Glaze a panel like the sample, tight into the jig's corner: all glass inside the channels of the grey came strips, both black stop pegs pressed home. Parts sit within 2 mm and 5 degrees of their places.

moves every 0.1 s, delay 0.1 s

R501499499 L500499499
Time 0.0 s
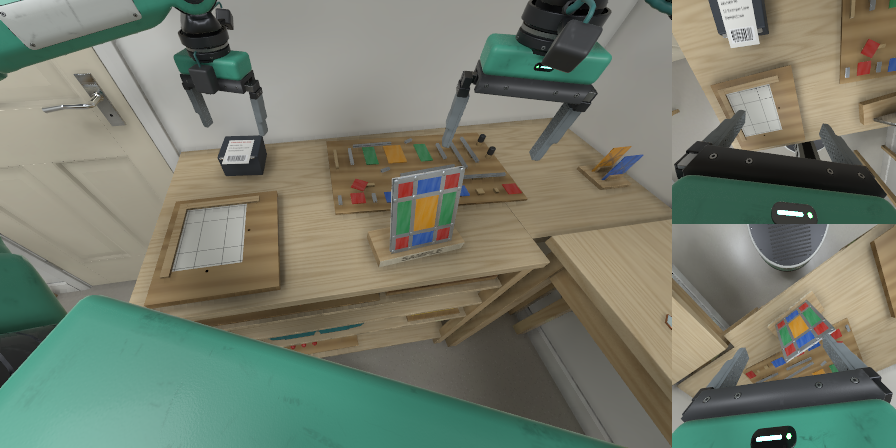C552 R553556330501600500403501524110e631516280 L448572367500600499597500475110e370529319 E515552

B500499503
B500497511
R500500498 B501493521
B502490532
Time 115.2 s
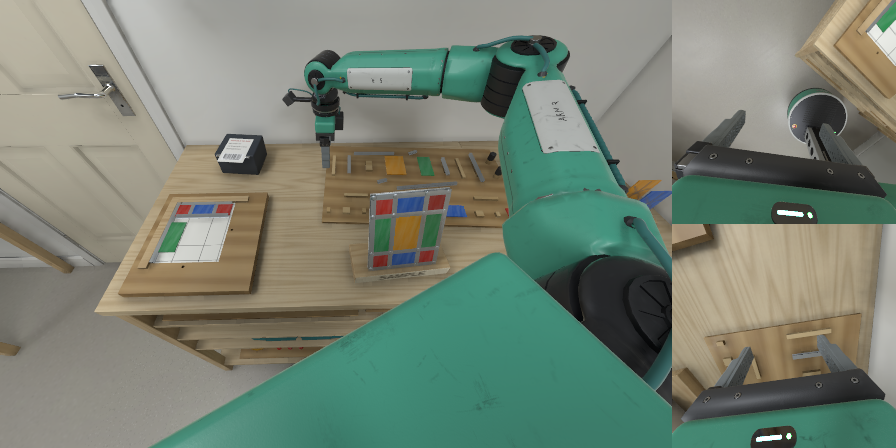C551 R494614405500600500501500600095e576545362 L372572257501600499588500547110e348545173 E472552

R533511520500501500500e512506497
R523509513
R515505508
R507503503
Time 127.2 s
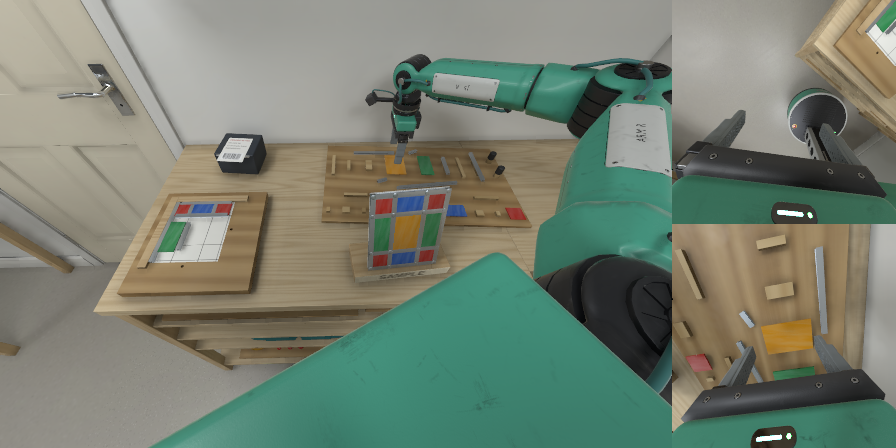C552 R544619414500600499502501600087e608549348 L372571257501600499588500547110e348545173 E472552

hold
hold
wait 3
R499499499
R498499499
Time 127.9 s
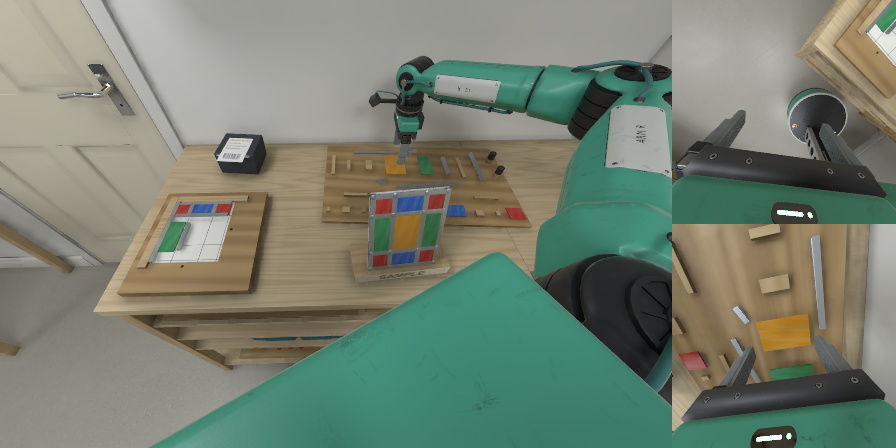C552 R545620415500600500502500600087e609549348 L372571257501600499588500547110e348545173 E472552

hold
hold
hold
R501508500501500501513
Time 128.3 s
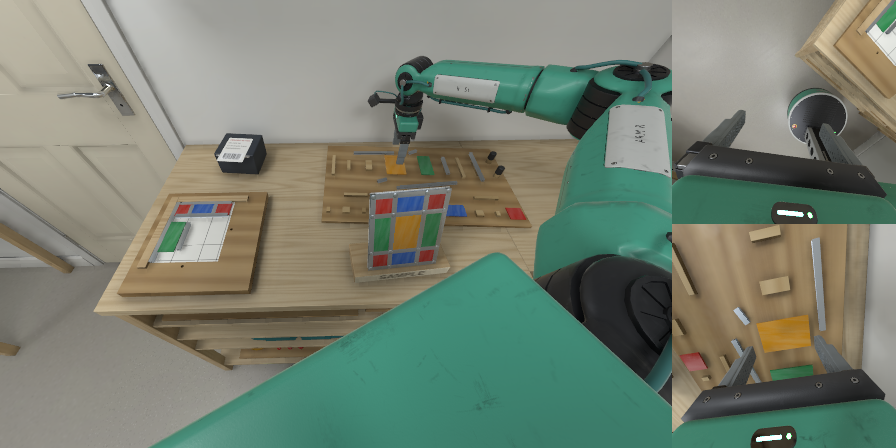C552 R544620415500600500502500600087e608549348 L372571257501600499588500547110e348545173 E472552

R501517500
R501522499
R500519499500501500500
R500516499
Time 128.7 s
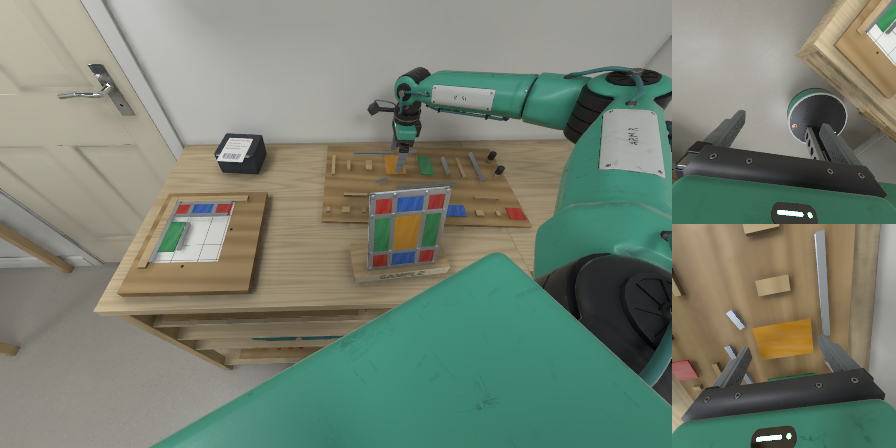C552 R544627415500600500502500600100e608551348 L372571257501600499588500547110e348545173 E472552

R500511499
R501506499
hold
hold
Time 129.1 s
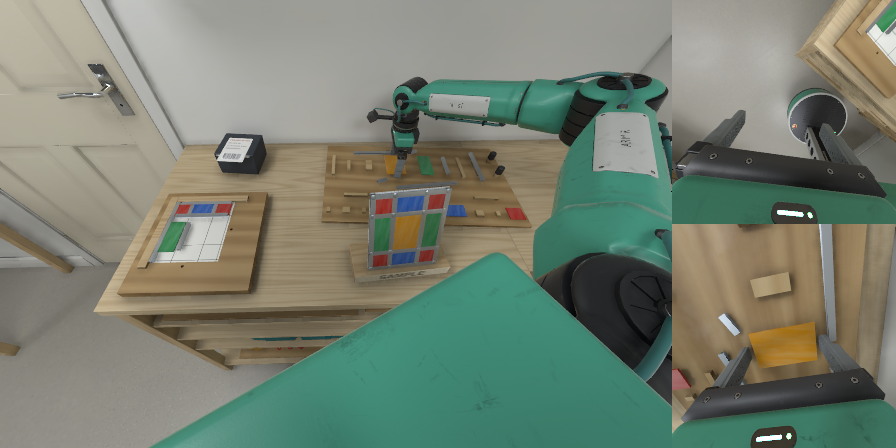C552 R545631415500600500503500600100e607553349 L372571257501600499588500547110e348545173 E472552

hold
R500498499500500500482
hold
R500499499
hold
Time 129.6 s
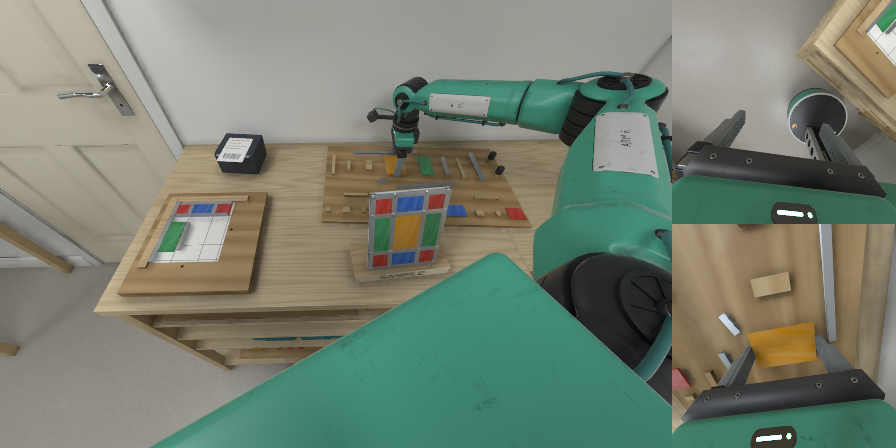C552 R545631415500600500503500600089e607553349 L372571257501600499588500547110e348545173 E472552

hold
R500499499500500500490
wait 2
R500488499
R499477499
R493471496e499488500
R484472490500499500500
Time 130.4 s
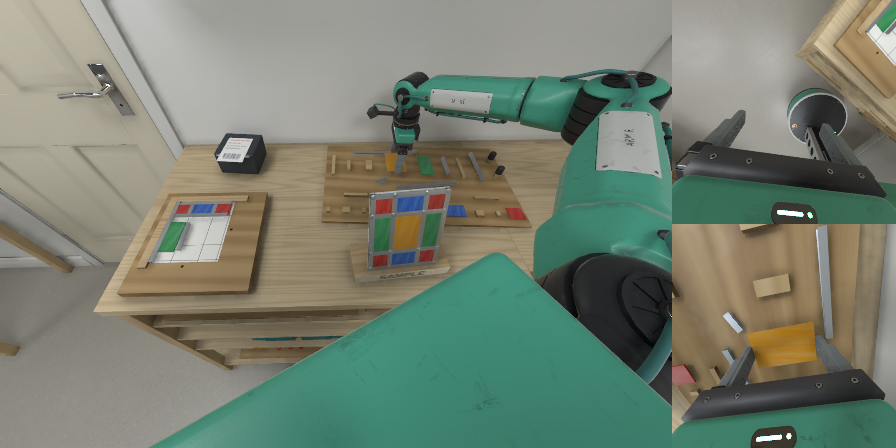C552 R544625415500600500503500600089e608550348 L372571257501600499588500547110e348545173 E472552

R472472485
R464474480
R457479476
R453487474500499500500
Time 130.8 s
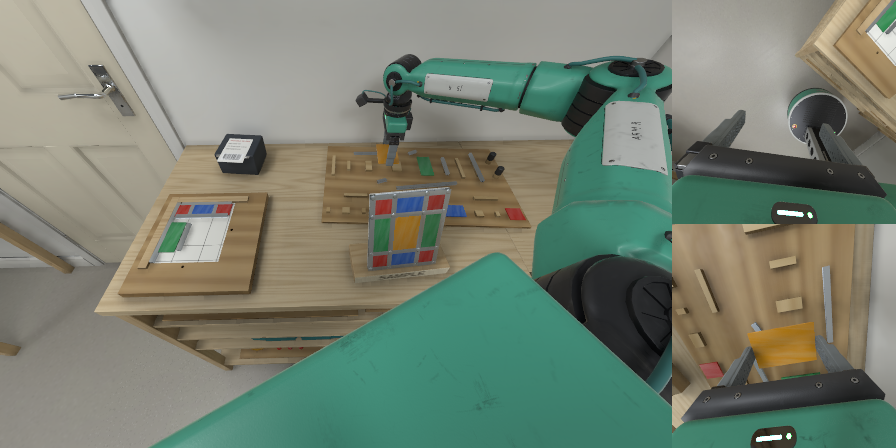C552 R534616409500600500502500600089e606548350 L372572257501600499588500547110e348545173 E472552

R451494473e474493514
R451498473e472493514
R451499473e470495514
R450499472500499501500e468498514
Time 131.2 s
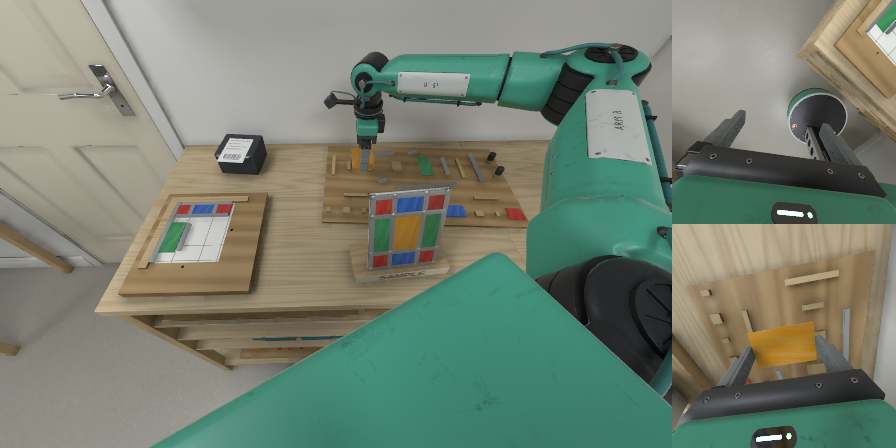C552 R514613398500600500501500600089e596545355 L372572257501600499588500547110e348545173 E472552

R451499472e464497514
R452499473e462497513
R452499473e460497512
R451499473e457499511
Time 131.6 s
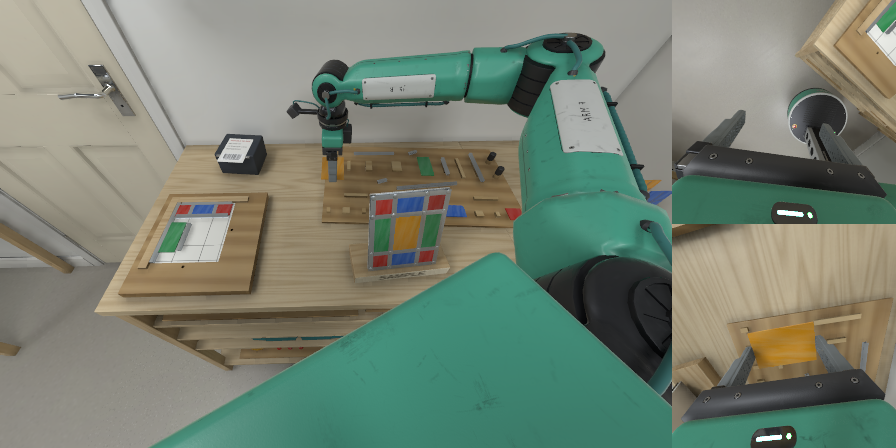C551 R491613386500600501500499600089e578543361 L372572257501600499588500547110e348545173 E472552

R451499473500499501500e456497509
R451499473
R451498473
R452499473500499500500
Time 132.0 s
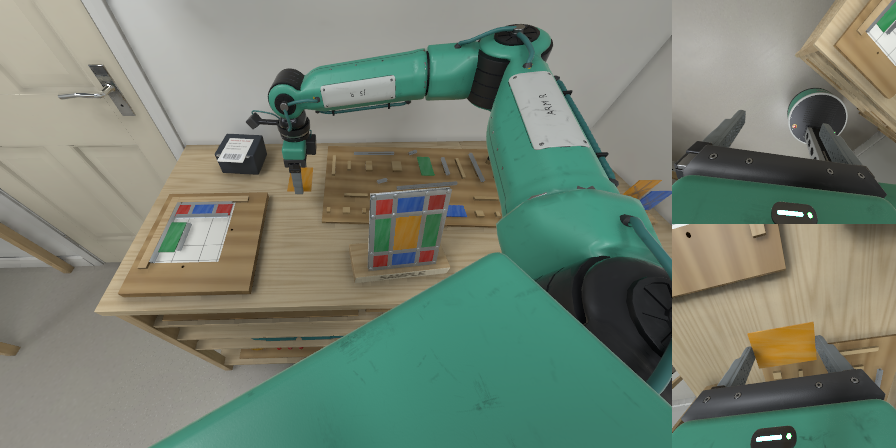C552 R473613376500600500500500600089e565542364 L372572257501600499588500547110e348545173 E472552

R452499473
R452499473
R452499473
R452499473e450500493
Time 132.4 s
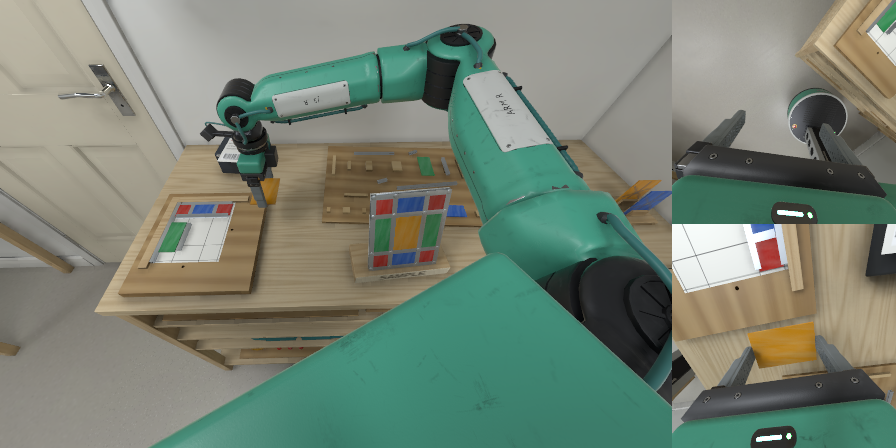C551 R452613364500600500499500600089e544542364 L372572257501600499588500547110e348545173 E472552

R452501473500499501500e448500490
R453503474
R455511475
R459518477
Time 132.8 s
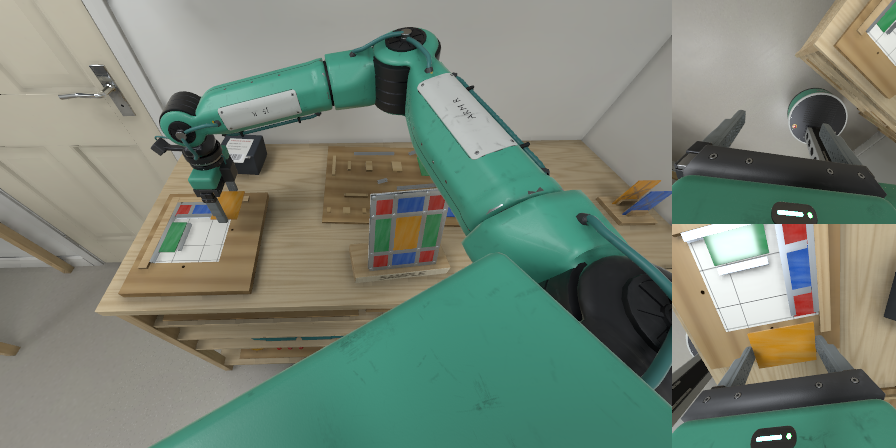C551 R432614353500600500498500600089e524543361 L372572257501600499588500547110e349545173 E472552

R466523481500499500500
R474522485
R483516490500499501500
R491509493
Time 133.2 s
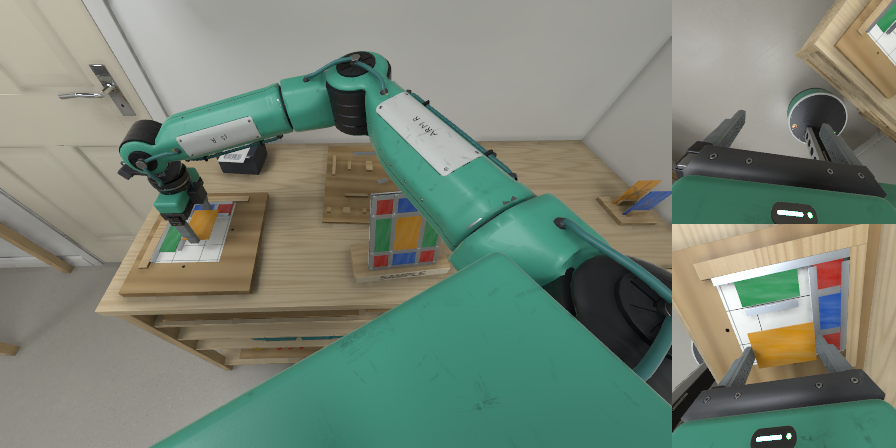C551 R416624344501600500497500600089e506550354 L372572257501600499588500547110e349545173 E472552

R497504496
hold
hold
hold
hold
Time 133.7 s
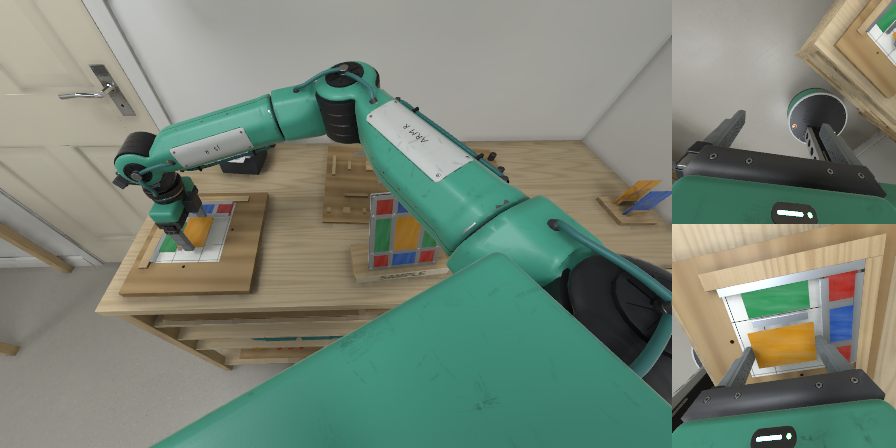C551 R414626343500600500497500600089e505551354 L372572257501600499588500547110e349545173 E472552

hold
R502498500
R503498500
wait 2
R501499500
R501500500
R501505499
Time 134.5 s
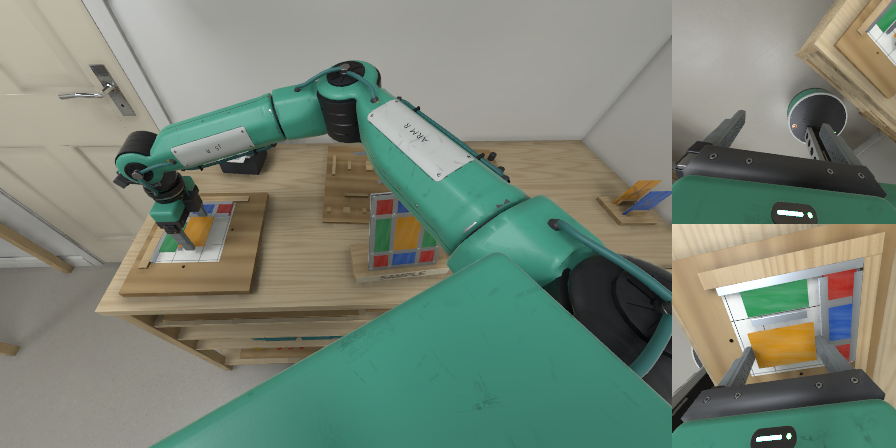C551 R414625344500600500497500600089e505551354 L372572257501600499588500547110e349545173 E472552

R502509499
R501511500
R500509500
R498505499
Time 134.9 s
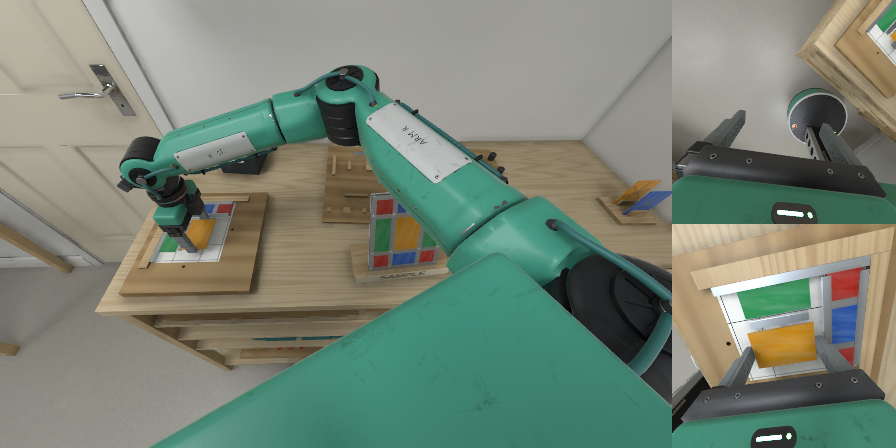C551 R414629344500600500497500600089e505553354 L372572257501600499588500547110e349545173 E472552

R497501499
R496499499
R495499499
R495499499
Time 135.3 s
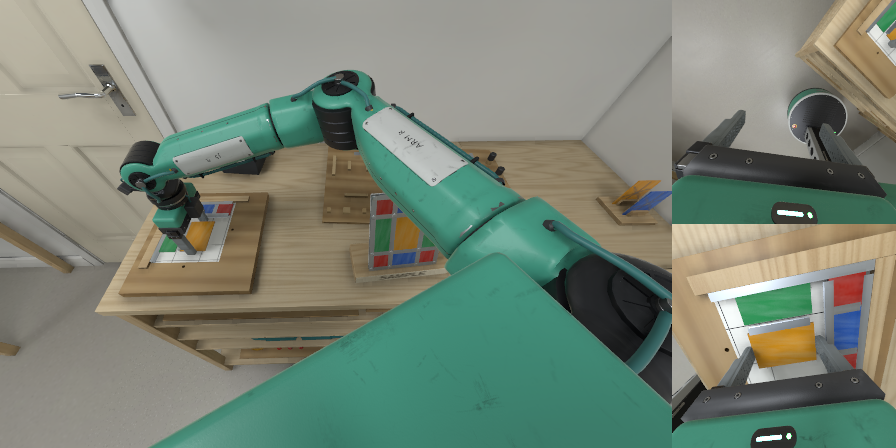C551 R412630343500600500497500600089e503554353 L372572257501600499588500547110e349545173 E472552

R496499499
hold
hold
hold
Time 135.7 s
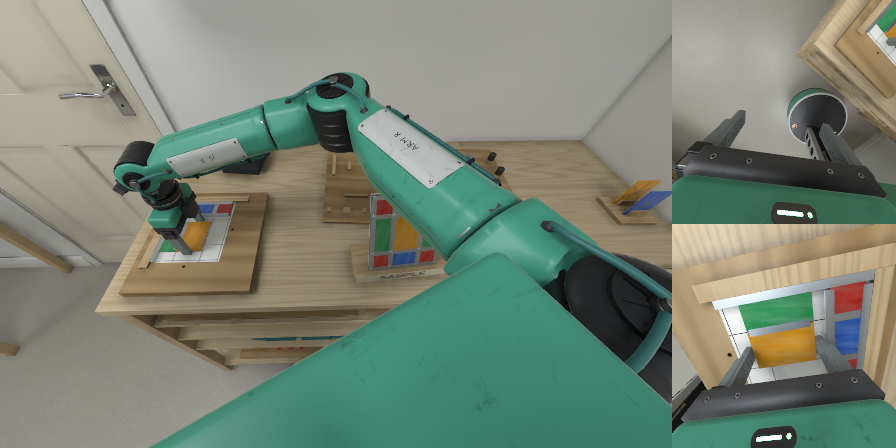C551 R410630343500600500497500600089e502554352 L372572257501600499588500547110e349545173 E472552

R501499500500500500510
R501499500500500500506
hold
hold
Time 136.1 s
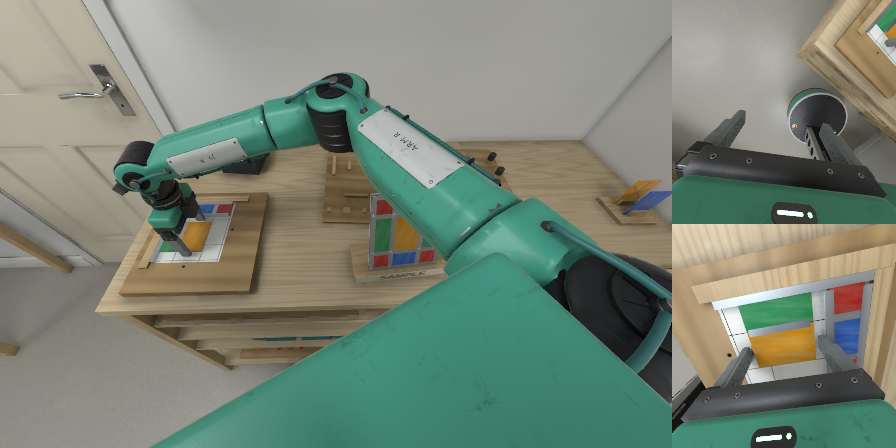C551 R410630343500600500497500600095e502554352 L372572257501600499588500547110e349545173 E472552

hold
hold
R502489500
R504478500
R510473503
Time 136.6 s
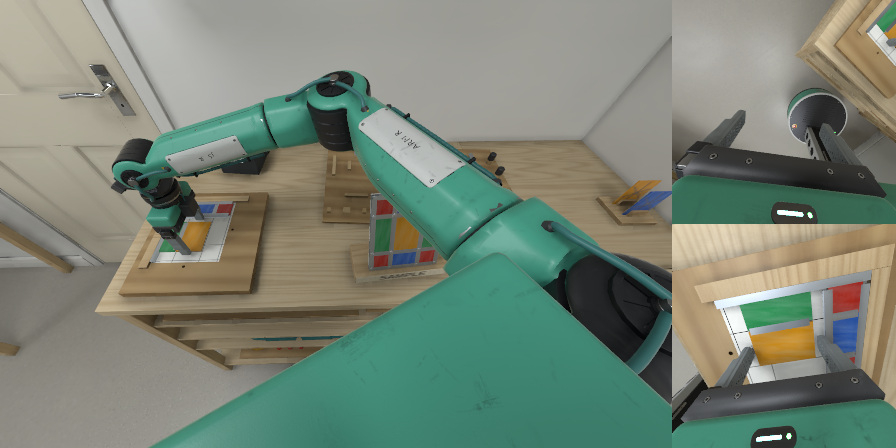C551 R411626343500600500497500600095e503552352 L372572257501600499588500547110e349545173 E472552

R520475507
R532475513
R542476516
R548481518500501500500
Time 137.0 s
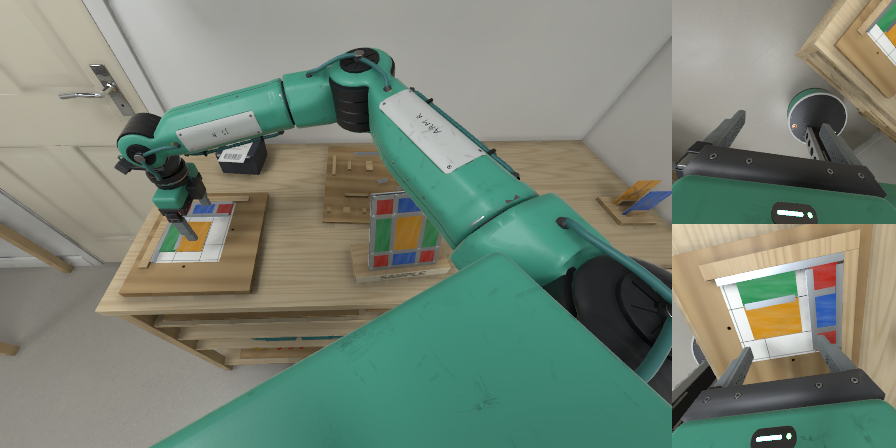C551 R420617347500600500497500600095e510547356 L372572257501600499588500547110e349545173 E472552

R551487519
R553493520e548491512
R554497520
R554499520
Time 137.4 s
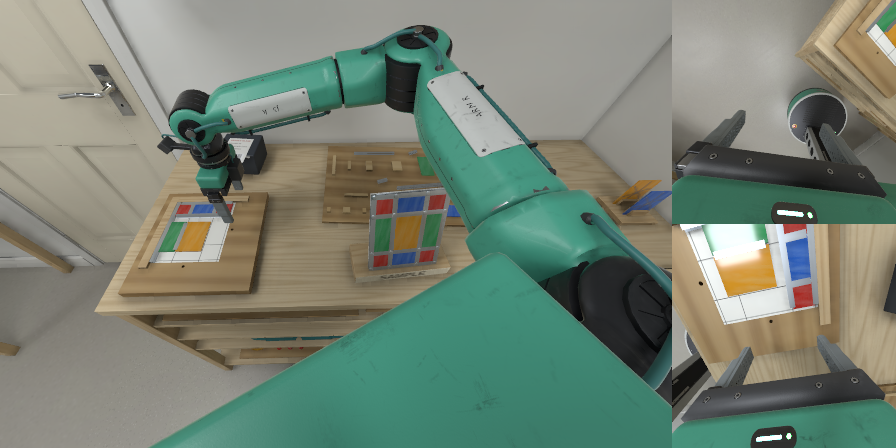C551 R440612356499600501497499600095e530542362 L372571257501600499588500547110e349545173 E472552

R554500521500501499500
R554500521
R553500520
R553499520
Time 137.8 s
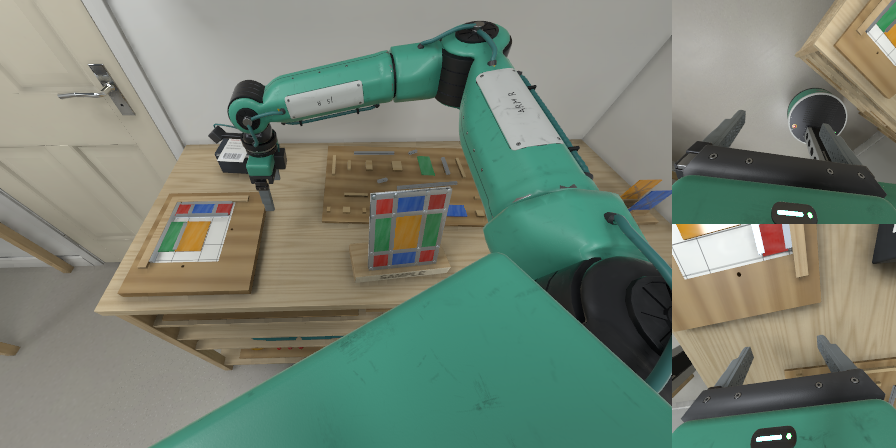C551 R465612366500600501498499600095e558541365 L372571257501600499588500547110e348545173 E472552

R554499520500501500500e551499494
R554499520
R554499520
R554500520
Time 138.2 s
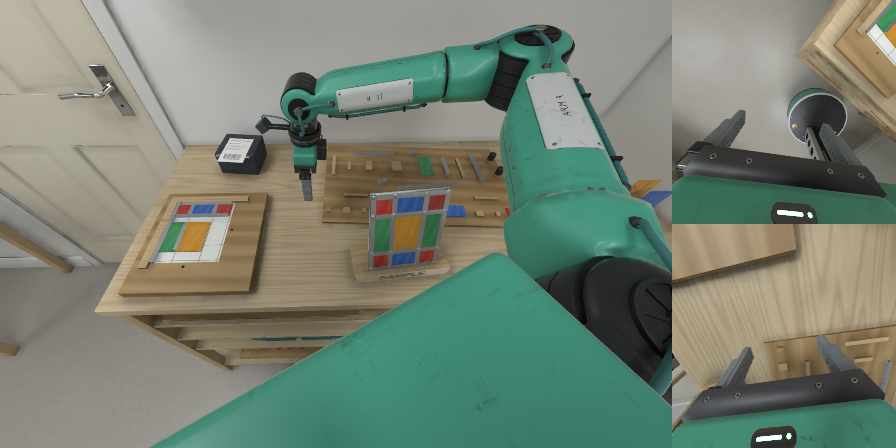C551 R484613373499600501499499600095e574542362 L372572257501600499588500547110e348545173 E472552

R553500520
R553500521500501499500e541503484
R553499521e538503483
R553499520e536505482
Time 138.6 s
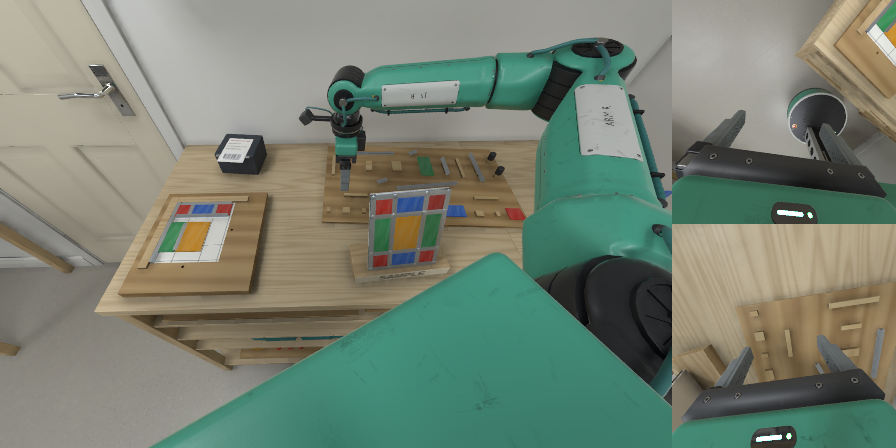C552 R506613382500600500500500600095e593544356 L372572257501600499588500547110e348545173 E472552

R553499520e534505481
R553499520500501500500e532504480
R552499519
R553500520
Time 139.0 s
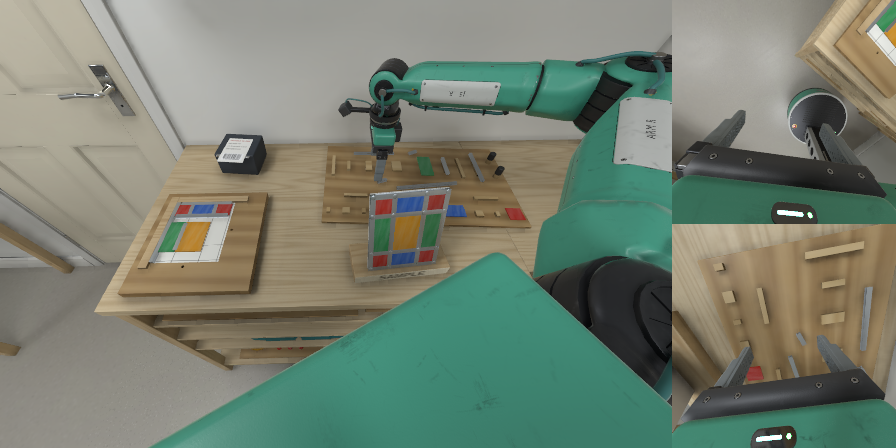C551 R528613391500600500501500600095e608546348 L372571257501600499588500547110e348545173 E472552

R553499520
R553499520
R553499520
R553501520500501499500
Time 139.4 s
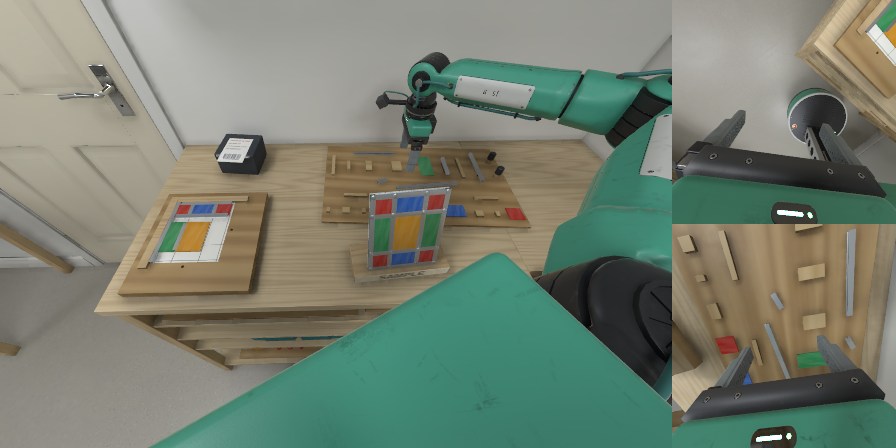C551 R550613400499600500501500600095e619549339 L372571258501600499588500547110e348545173 E472552

R552502519e513503487
R551506519e510501489
R549509519501501500500
R543511516
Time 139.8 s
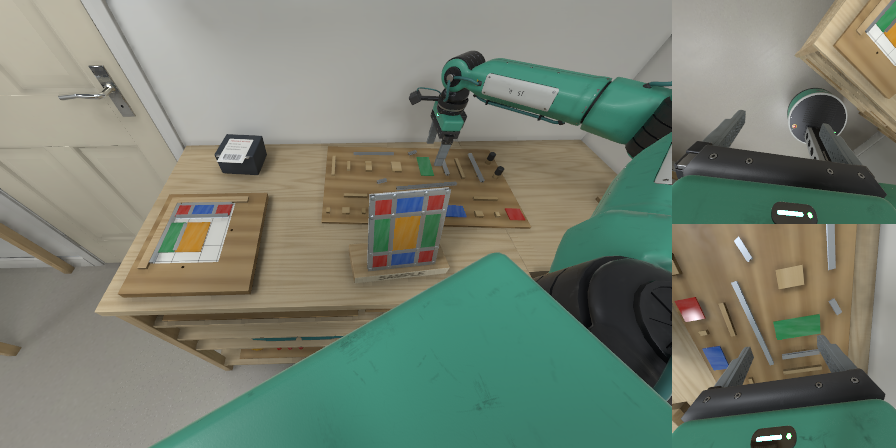C551 R571615409500600500502500600095e625550333 L372572258501600499588500547110e348545173 E472552

R535511512
R523509508
R514505505
R507501502
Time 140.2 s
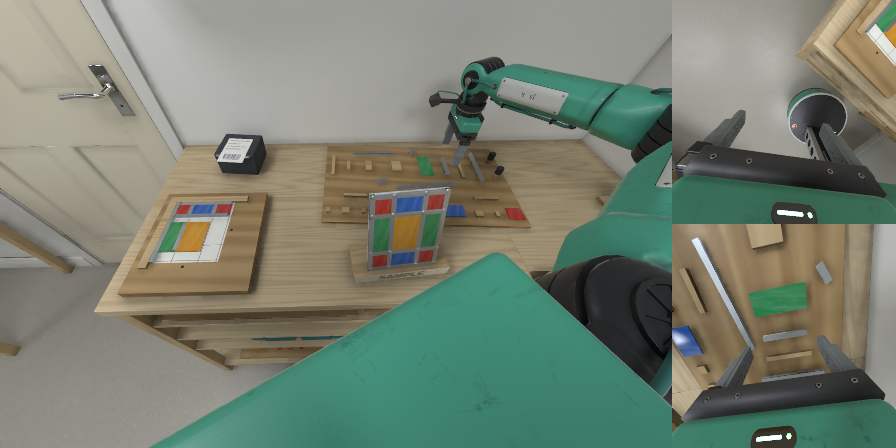C552 R584620414499600500502500600095e627552331 L372571258501600499588500547110e348545173 E472552

hold
hold
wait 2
R499499499
R498499499
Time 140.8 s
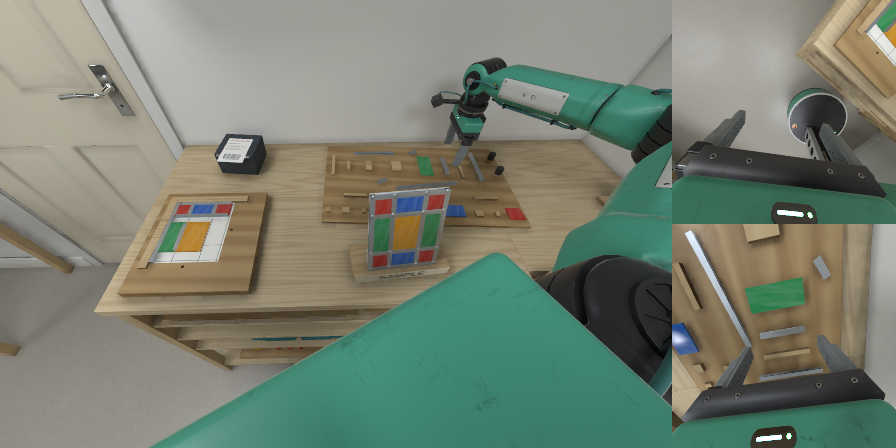C551 R585620414500600500502500600095e627552331 L372571258501600499588500547110e348545173 E472552

hold
R499499499
R500499499500501500500
hold
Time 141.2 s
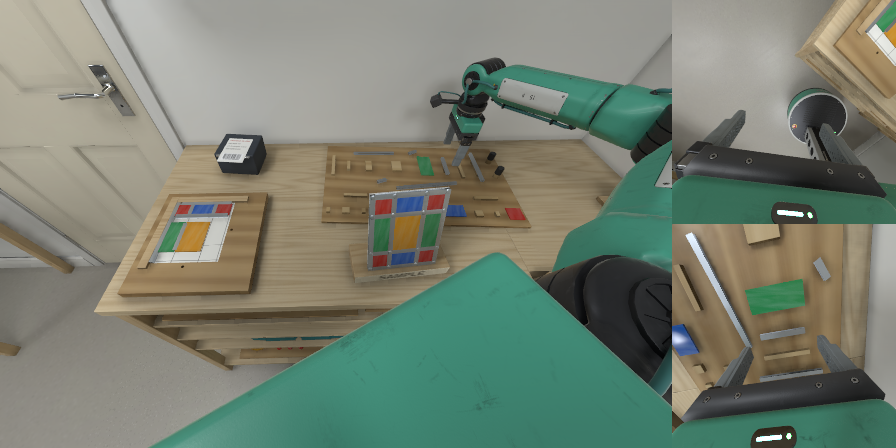C551 R585620414500600500503500600095e627552331 L372571258501600499588500547110e348545173 E472552

R500500498500500500497
R500508498
R500517497
R501521497
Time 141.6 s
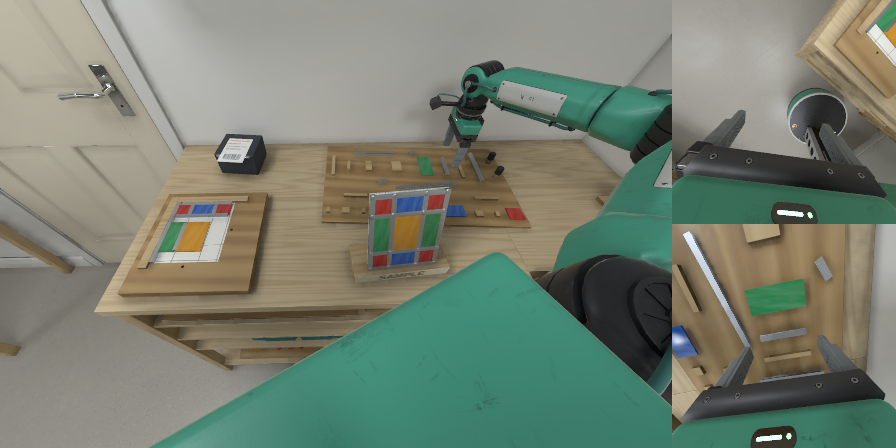C551 R585622414500600500503500600095e627553331 L372571258501600499588500547110e348545173 E472552

R500519498
R500515499
R500511499
hold
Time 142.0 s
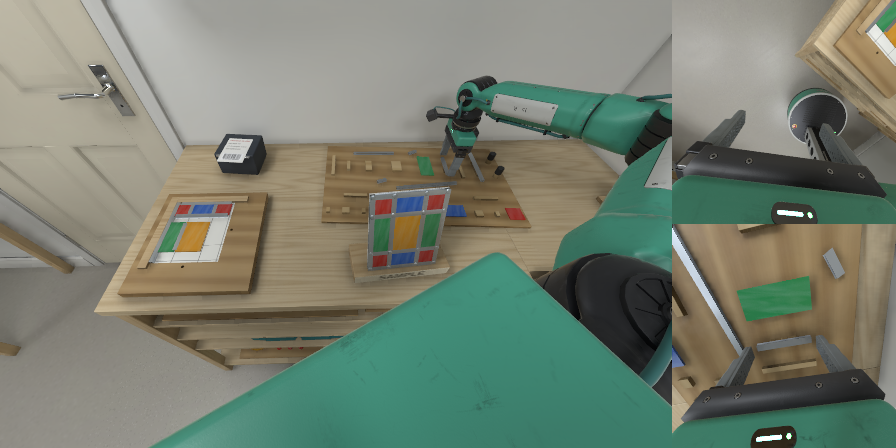C551 R585630414500600500503500600092e627554332 L372571258501600499588500547110e348545173 E472552

R500501499
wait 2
R500499499500500499482
hold
R500498499500500500500
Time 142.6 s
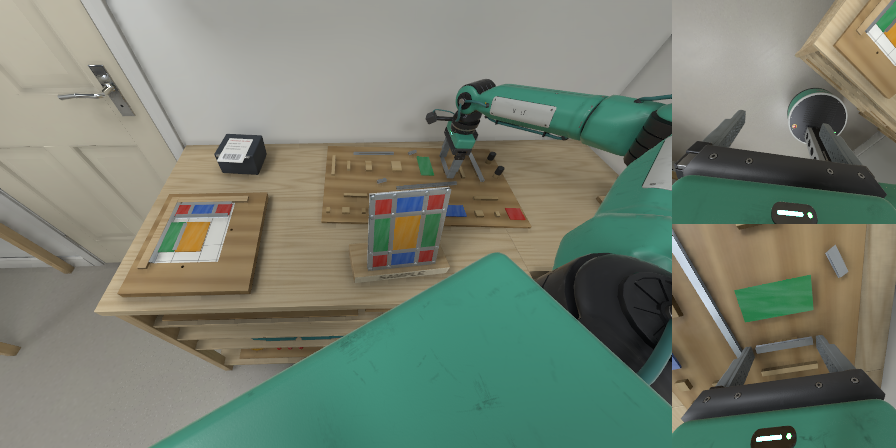C551 R585631414500600500503500600081e626554332 L372571258501600499588500547110e348545173 E472552

R500498499
hold
hold
R499488499500500500490
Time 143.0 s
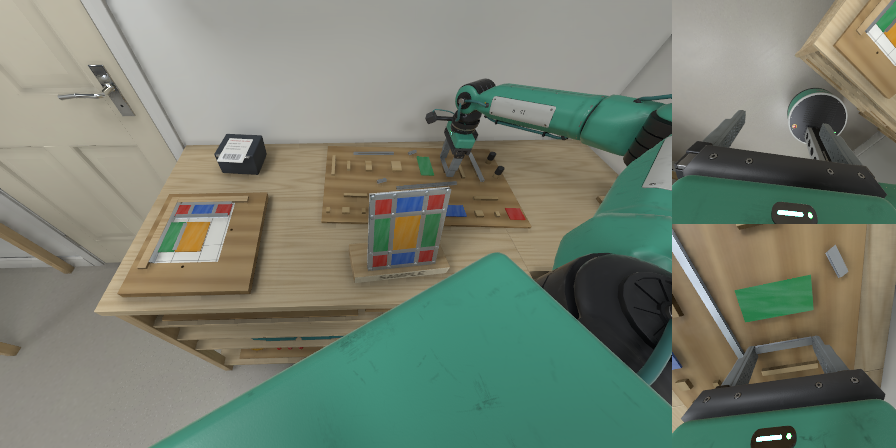C551 R585631414500600500503500600081e626554332 L372571258501600499588500547110e348545173 E472552

R498477498
R491471495
R482471492
R470471487500499500500e497492502
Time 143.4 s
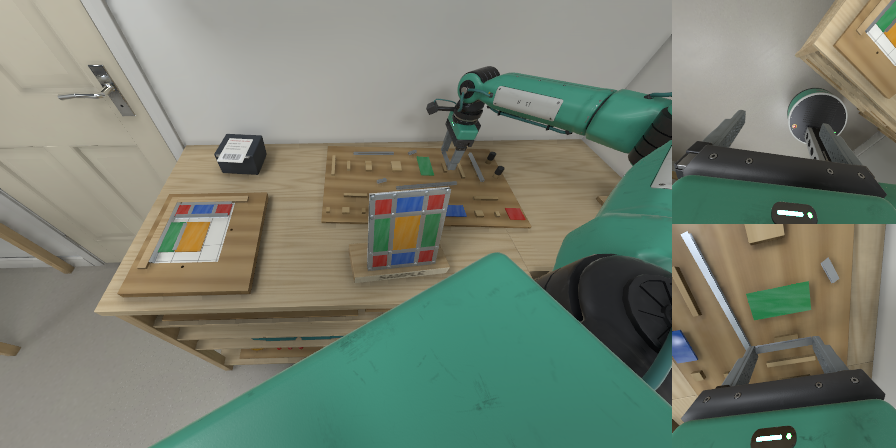C551 R582622413500600500503500600081e627553331 L372571258501600499588500547110e348545173 E472552

R460473483e495491505
R452480479e491493510
R448488477e488493512
R447495477
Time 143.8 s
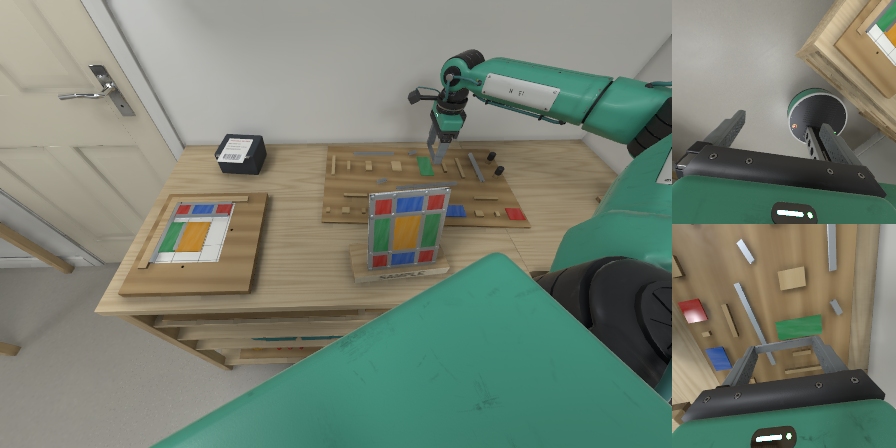C551 R565613405500600500502500600081e626551333 L372572258501600499588500547110e348546173 E472552

R447497478500499501500
R446499477
R447499477
R447499477
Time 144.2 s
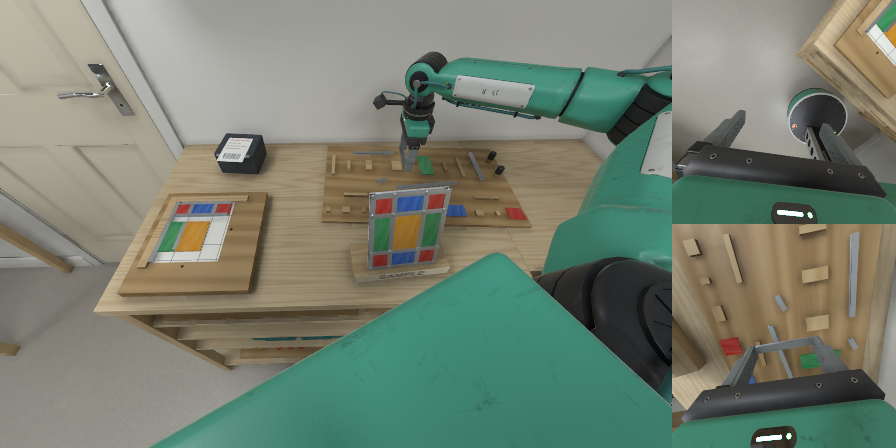C551 R540612395500600500501500600081e617547341 L372571258501600499588500547110e348545173 E472552

R447499477500499500500
R447499477e467492523
R447499477e466491522
R447499477e462492522
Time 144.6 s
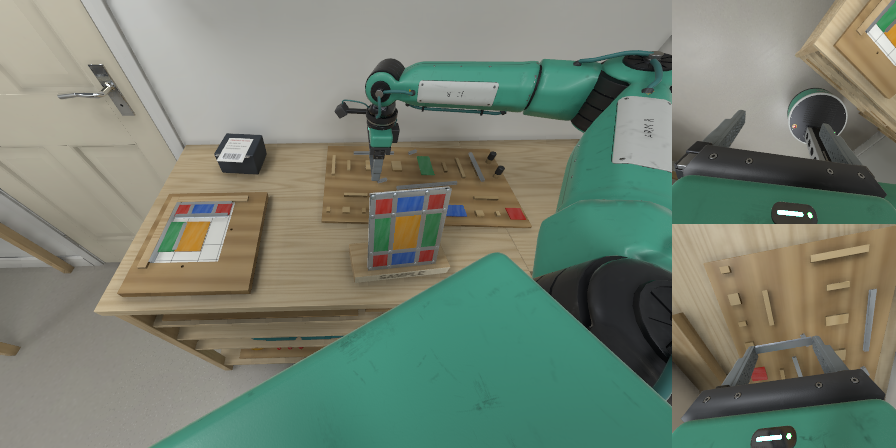C552 R521612387501600500501500600081e607546348 L372571258501600499588500547110e348545173 E472552

R447500477499499501500e459493521
R447499477e456495520
R447499477e456496518
R448499477
